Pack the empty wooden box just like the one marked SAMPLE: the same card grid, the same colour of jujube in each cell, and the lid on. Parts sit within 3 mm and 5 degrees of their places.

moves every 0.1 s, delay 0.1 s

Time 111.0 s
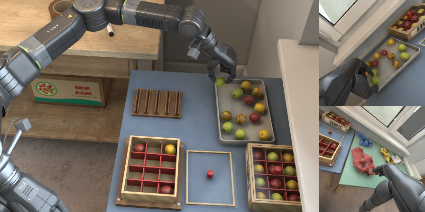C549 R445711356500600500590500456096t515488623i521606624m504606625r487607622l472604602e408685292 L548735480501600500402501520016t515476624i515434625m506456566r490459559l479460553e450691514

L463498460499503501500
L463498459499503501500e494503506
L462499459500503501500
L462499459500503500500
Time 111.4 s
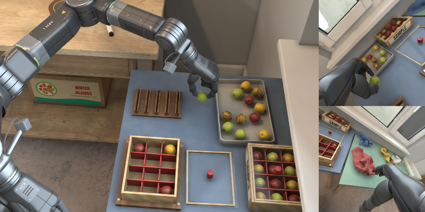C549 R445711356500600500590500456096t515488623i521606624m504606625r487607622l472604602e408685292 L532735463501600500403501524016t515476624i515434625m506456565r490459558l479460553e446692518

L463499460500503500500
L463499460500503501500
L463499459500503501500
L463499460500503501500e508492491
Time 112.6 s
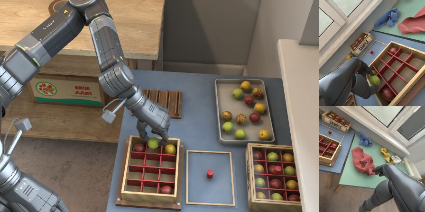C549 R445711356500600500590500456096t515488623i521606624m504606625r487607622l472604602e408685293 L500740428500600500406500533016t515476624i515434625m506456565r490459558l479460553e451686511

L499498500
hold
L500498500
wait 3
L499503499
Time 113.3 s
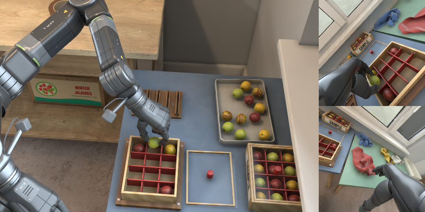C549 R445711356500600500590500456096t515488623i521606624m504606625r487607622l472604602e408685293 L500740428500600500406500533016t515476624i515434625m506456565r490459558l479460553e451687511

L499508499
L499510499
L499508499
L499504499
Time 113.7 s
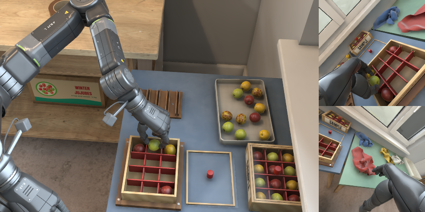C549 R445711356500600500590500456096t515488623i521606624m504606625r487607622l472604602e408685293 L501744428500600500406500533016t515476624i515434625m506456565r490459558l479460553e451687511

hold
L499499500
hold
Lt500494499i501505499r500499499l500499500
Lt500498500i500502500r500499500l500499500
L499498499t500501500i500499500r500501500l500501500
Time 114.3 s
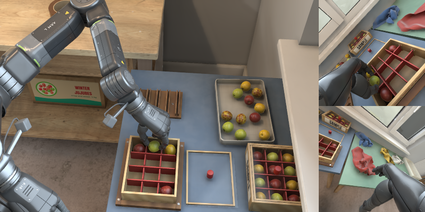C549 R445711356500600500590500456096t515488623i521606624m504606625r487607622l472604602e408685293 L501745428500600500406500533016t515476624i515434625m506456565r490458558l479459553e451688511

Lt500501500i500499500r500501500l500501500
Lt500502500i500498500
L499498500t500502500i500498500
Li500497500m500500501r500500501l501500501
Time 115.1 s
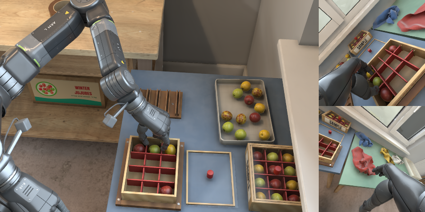C549 R445711356500600500590500456096t515488623i521606624m504606625r487607622l472604602e408685293 L501745428500600500406500533022t515479624i515428626m506456570r490460562l479461556e451688511

L499488500m500500502
L502481500m500500502l500500502
L513481503500498500500r500500502l500500502
L527485506500496500500
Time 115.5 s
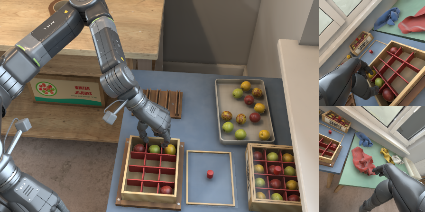C549 R445711356500600500590500456096t515488623i521606624m504606625r487607622l472604602e408685293 L502740428500600500405500533022t515479624i515428626m506457574r490461564l479461558e451685511

L539490510500495500500r500499501e508498491
L546494511500494500500r500499501e511499488
L549497512500494499500e513499485
L549498512501494499500e514499483
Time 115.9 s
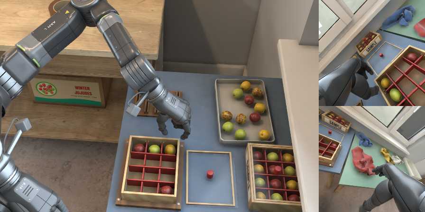C549 R445711356500600500590500456096t515488623i521606624m504606625r487607622l472604602e408685292 L520736432499600500403499525022t515479624i515428626m506457574r490460566l479461559e455684506

L550498512500494499500
L549498512500494499500
L549499512500494499500
L549500512500494499500
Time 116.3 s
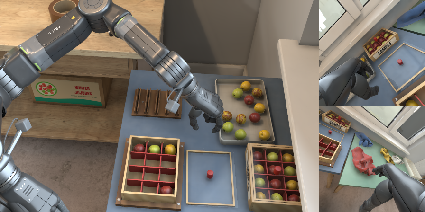C549 R445711356500600500590500456096t515488623i521606624m504606625r487607622l472604602e408685293 L541736438499600500401499516022t515479624i515428626m506457574r490460566l479461559e462684496

L547503511500494499500
L541507510501494499500
L530512507501495499500
L519513504500497498500
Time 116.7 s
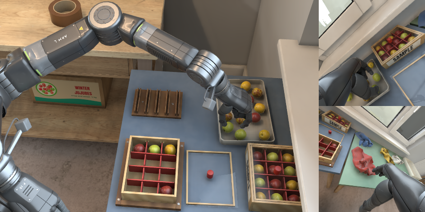C549 R445711356500600500590500456096t515488623i521606624m504606625r487607622l472604602e408685293 L561739442499600500400499508022t515479624i515428626m506457574r490460566l479461559e469687484

L508508502
hold
L499499500
hold
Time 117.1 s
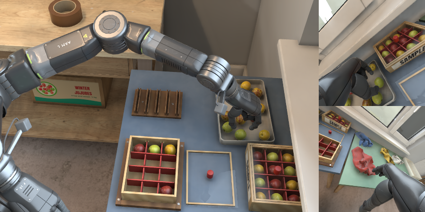C549 R445711356500600500590500456096t515488623i521606624m504606625r487607622l472604602e408685293 L564742443500600500400500506022t515479624i515428626m506457574r490460566l479461559e470689483

hold
hold
hold
L498505499
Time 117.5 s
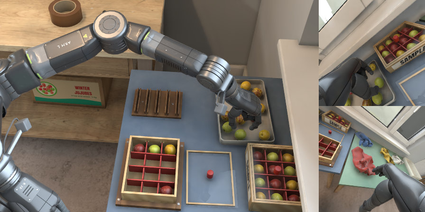C549 R445711356500600500590500456096t515488623i521606624m504606625r487607622l472604602e408685293 L565743443501600500400501506022t515479624i515428626m506457574r490460566l479461559e470689483

L498513500
L498517500
L498514500500499501500
L498508499
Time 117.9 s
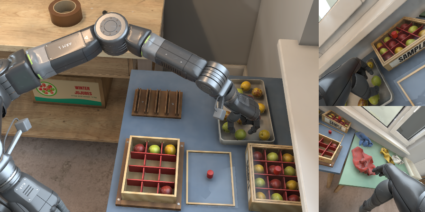C549 R445711356500600500590500456096t515488623i521606624m504606625r487607622l472604602e408685293 L564749443500600500400500506022t515479624i515428626m506457574r490460566l479461559e471691483

hold
hold
hold
Lt500495500i499506500
hold
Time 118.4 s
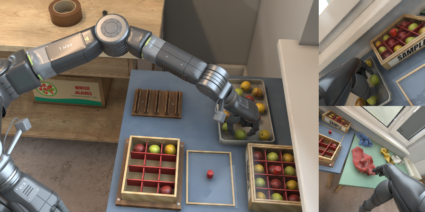C549 R445711356500600500590500456096t515488623i521606624m504606625r487607622l472604602e408685293 L564750443500600500400500505020t515478624i515429626m506457574r490460566l479461559e471691483

Li500506500
Lt500499500
Lt500495499i501507498m500500498r500500498l500500499
Lt501493499i501508498m500500497r500500497l501500497
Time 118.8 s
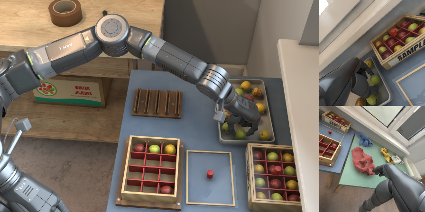C549 R445711356500600500590500456096t515488623i521606624m504606625r487607622l472604602e408685293 L564750443500600500400500505017t515476624i515433626m506457574r490460566l479461559e471691483

L499493500t501491498i501509498m500500497
L499484500i501508498m500500497r500500497l501499497
L495474497m500500497r500500497
L489466493m500500497l500500498
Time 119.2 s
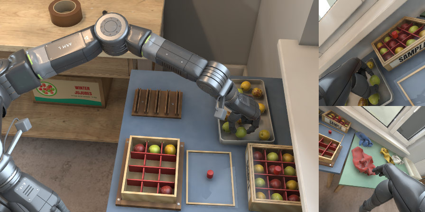C549 R445711356500600500590500456096t515488623i521606624m504606625r487607622l472604602e408685293 L564746443500600500400500505015t515475624i515434626m506457570r491460562l479460556e471690483

L480467486m500500497r499500497l500500498e494486505
L469475477500501500500
L461484472m500500497r500499498l500499498
L458491470
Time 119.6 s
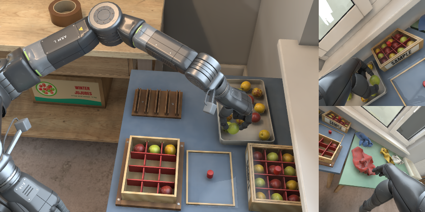C549 R445711356500600500590500456096t515488623i521606624m504606625r487607622l472604602e408685293 L552734434500600500400500506015t515475624i515434625m507457566r490460559l479460553e466682487

L457496469
L457498468m500499499r499499499
L456499469e498492497
L456499469500501500500e499493495
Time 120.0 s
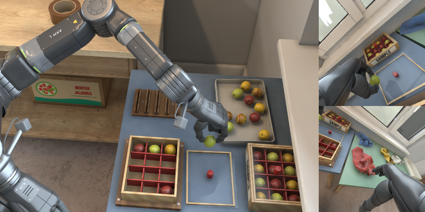C549 R445711356500600500590500456096t515488623i521606624m504606625r487607622l472604602e408685293 L536733423500600500400500506016t515475624i515434625m507456564r490459558l479459553e464678488

L457498469e500491491
L458498469e501490488
L457499469
L456501469
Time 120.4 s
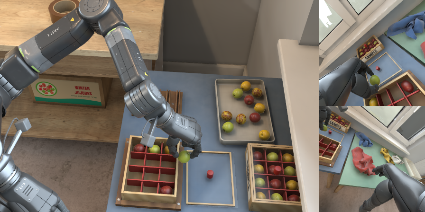C549 R445711356500600500590500456096t515488623i521606624m504606625r487607622l472604602e408685293 L516733408501600500400501507016t515475624i515434625m507456564r490458558l479459552e463673484

L459503471e504492478
L462506472e509503480
L470511478e510508483
L481515487e509510487
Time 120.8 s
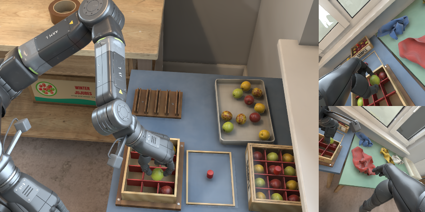C549 R445711356500600500590500456096t515488623i521606624m504606625r487607622l472604602e408685293 L500737397501600500400501507016t515475624i515434625m507456564r490458558l479459552e466672476

L490513494e507510493
L496506498e505509498
L498501500500501500500e502504500
hold
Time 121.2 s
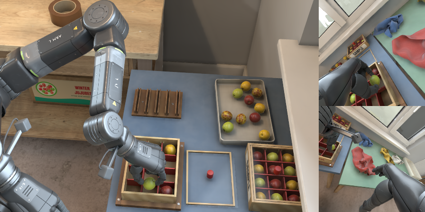C549 R445711356500600500590500456096t515488623i521606624m504606625r487607622l472604602e408685293 L498740395500600500400500507016t515475624i515434625m507456564r490458558l479459552e468675475

hold
L500503500
L501508500
L500510501
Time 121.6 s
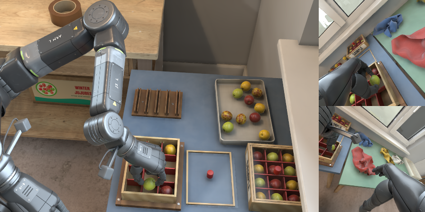C549 R445711356500600500590500456096t515488623i521606624m504606625r487607622l472604602e408685292 L498742395500600500400500508016t515475624i515434625m507456564r490458558l479459552e468676475

L499509501
L499505500
L499501500
hold
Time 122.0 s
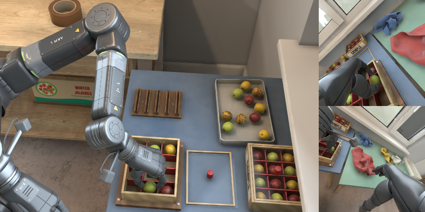C549 R445711356500600500590500456096t515488623i521606624m504606625r487607622l472604602e408685292 L498745395500600500400500508016t515475624i515434625m507456564r490458558l479459552e469677474

hold
Lt500496499i500504499
Lt501500500i500501500
Lt500501500i500499500
Lt500501500i500498500
Lt499502500i500498500
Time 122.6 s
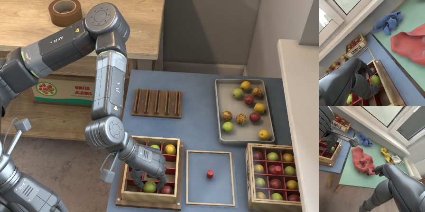C549 R445711356500600500590500456096t515488623i521606624m504606625r487607622l472604602e408685292 L498745395500600500400500508019t515477624i515432626m507456564r490458558l479459552e469677474

Lt500503500i500497500
Lt500502500i500496500m500501503r500500502l500500502
Lm500500506
Lt500499500i500499500m500501507r501503504l501503503
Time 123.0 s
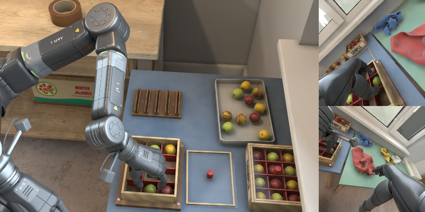C549 R445711356500600500590500456096t515488623i521606624m504606625r487607622l472604602e408685293 L498745395500600500400500508022t515479624i515428626m507456566r490459559l478459553e469677474

Lm500500506r501503504l501502503
L499498500m500500502l501501503
Lm500500502r500500502l500500502
L499493500l500500502
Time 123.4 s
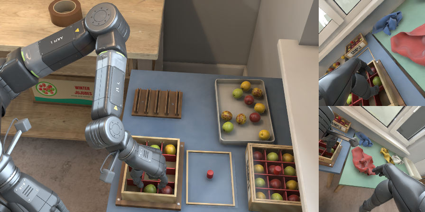C549 R445711356500600500590500456096t515488623i521606624m504606625r487607622l472604602e408685293 L498745395500600500400500508021t515478624i515428626m507457572r491461563l479461557e469677474

L500484500r500499501
L505480507m499500501r500499501
L514482517500500499500l500500501
L524488527500499498500r499499501e494505523
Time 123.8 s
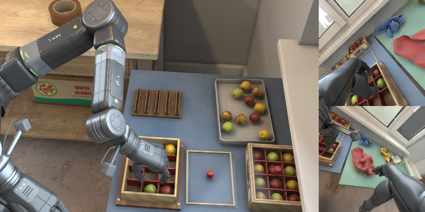C549 R445711356500600500590500456096t515488623i521606624m504606625r487607622l472604602e408685293 L501738398501600500400501508021t515478624i515428626m506457574r491460565l479461559e466674478

L531492535500499498500r499499501e494511527
L534496539501500498500e493513529
L534497539501500497500e492512528
L534498538500500497500e493514524
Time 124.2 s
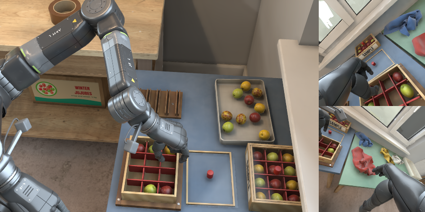C549 R445711356500600500590500456096t515488623i521606624m504606625r487607622l472604602e408685293 L516736414504600501400504507021t515478624i515428626m506457574r490460566l479461559e463679491

L535498539500500497500
L535500539
L534498538500499497500
L533498538501499497500
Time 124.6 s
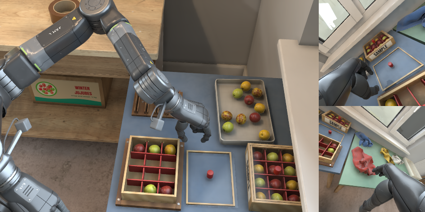C549 R445711356500600500590500456096t515488623i521606624m504606625r487607622l472604602e408685293 L531736431507600500400507507021t515478624i515428626m506457574r490460566l479461559e460684499

L534498538501500497500
L534499538500500497500
L534499539500500497500
L535498539501499497500e502510502
